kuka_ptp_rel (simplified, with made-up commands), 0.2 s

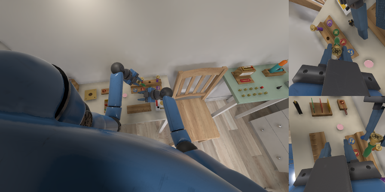R joints -36 15 79 44 -70 -94, 432 216 904, -6 76 -65, 85 38 36, 39. L joints 21 5 107 30 -97 -126, 516 265 942, 37 -39 -84, -82 28 -49, 29. Torso joints 737. Base. Camera 89 27 1644, 43 19 -88, 41 -91 0

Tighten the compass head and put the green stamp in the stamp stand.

R: PTP_REL {A1 -0.02, A2 -0.03, A3 0.07, A4 -0.02, A5 0.00, A6 0.03}
L: PTP_REL {A1 -8.46, A2 7.64, A3 -6.36, A4 -9.63, A5 -2.43, A6 15.59}
L: GRIP(24.4)
